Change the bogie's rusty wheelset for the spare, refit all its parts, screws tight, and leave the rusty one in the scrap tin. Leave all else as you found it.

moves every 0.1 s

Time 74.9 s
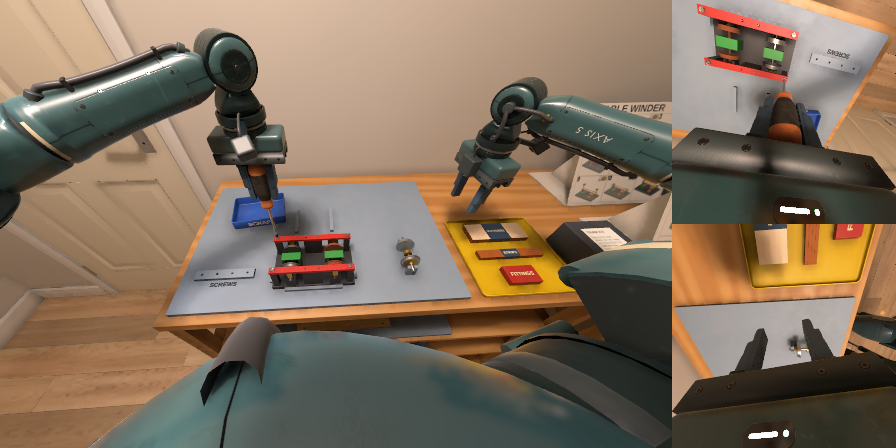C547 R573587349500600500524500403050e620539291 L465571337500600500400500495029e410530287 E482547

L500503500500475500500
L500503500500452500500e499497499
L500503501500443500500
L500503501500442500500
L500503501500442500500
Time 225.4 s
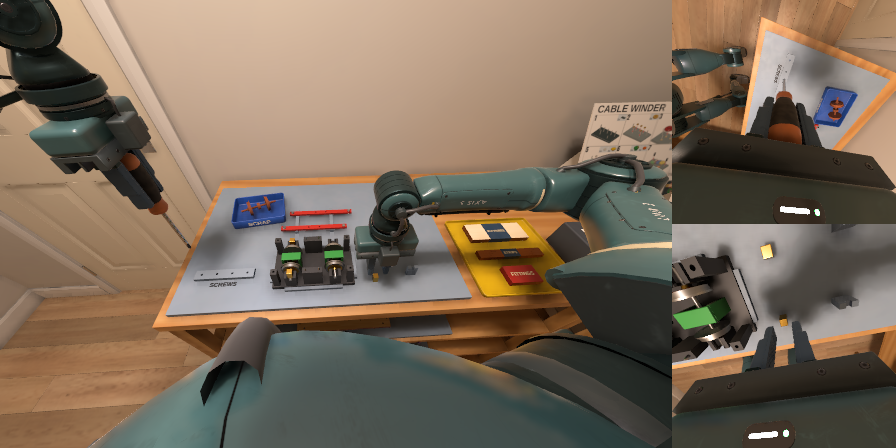C547 R523611317500600500600500508023e598551315 L427557319500600500485500599029e382513259 E482547

hold
R500500500
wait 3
R500507500501501500500
R500514500501502500500
R500516500500503500500
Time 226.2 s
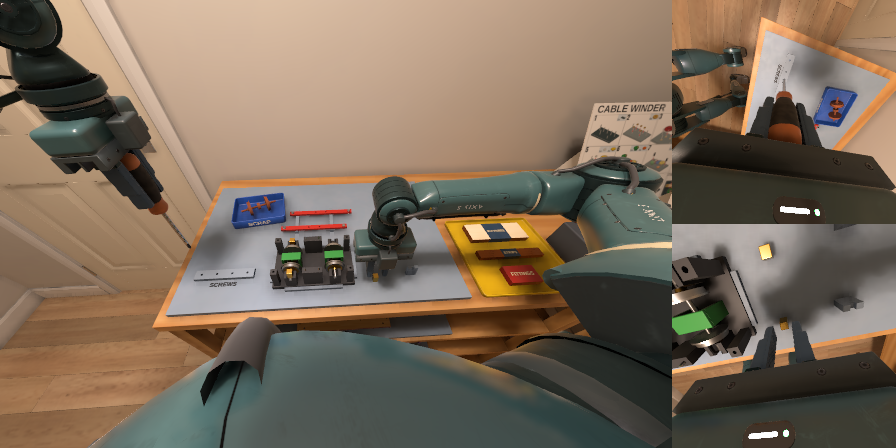C547 R523614317500600500600500506023e597552315 L427557319500600500485500599029e382513259 E482547

R500515500500503500477
R501509500
R500503500
hold
hold
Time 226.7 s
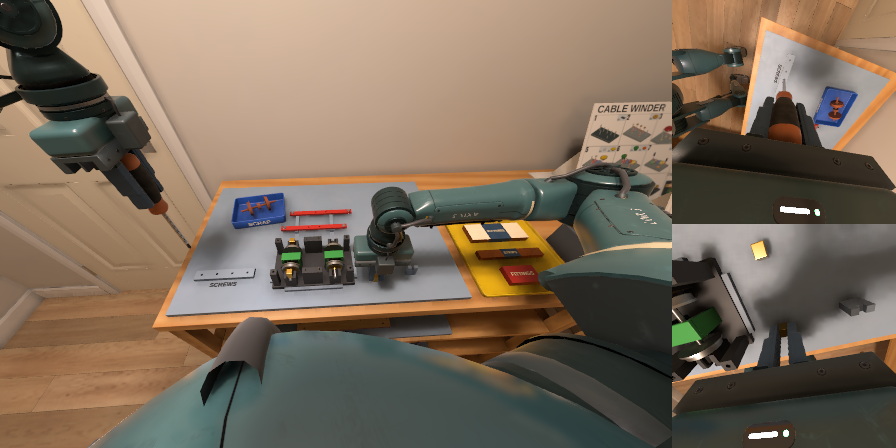C547 R523618317500600500600500504011e597554315 L427557319500600500485500599029e382513259 E482547

hold
R500492500
R500481500
R499467500
R495458499e496480507
